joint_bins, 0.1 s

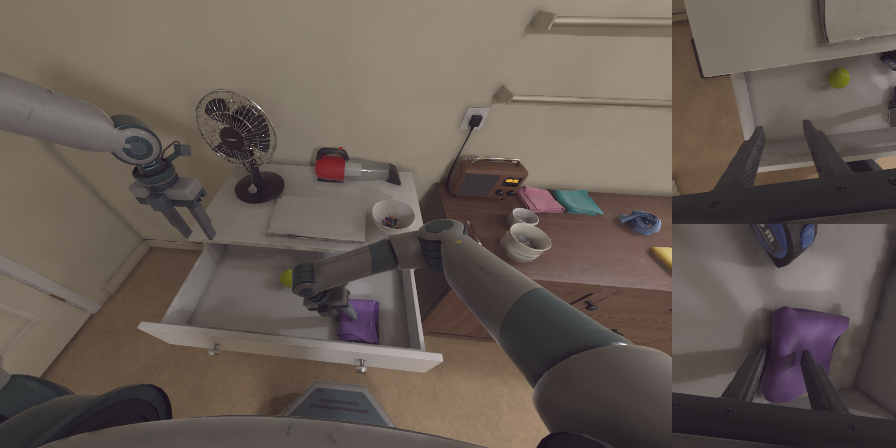R joints 64 0 -112 94 67 -97 104, 402 0 26, 0 -42 -91, 0 -91 42, 50. L joints -33 133 10 122 110 -48 42, 477 403 326, 0 0 -100, 0 -100 0, 56. Torso joints 751. Base. Head 5 48. Camera 134 10 783, 66 6 -75, 9 -100 0

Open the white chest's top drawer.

130 128 130 131 131 125 130 101 128 128 128 128 128 128 128 112 128 128 128 128 128 128
